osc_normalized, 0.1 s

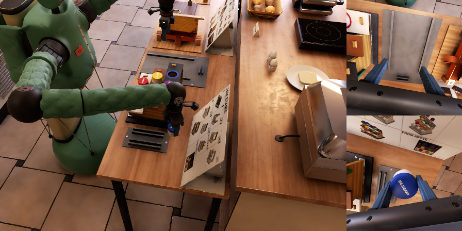R 750 -465 184, 1 0 -100, 46 -89 0, 54. L 602 139 247, 0 0 -100, 8 100 0, 75. Base. Camera 863 -1237 1150, -10 65 -75, 98 17 2

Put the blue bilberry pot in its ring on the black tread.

[-0.017, 0.101, 0.079, 0.001, -0.002, 0.070, 0.14, 0.000, 0.000, 0.000, 0.000, 0.000, 0.000, -0.36, 0.000, 0.000, 0.000]
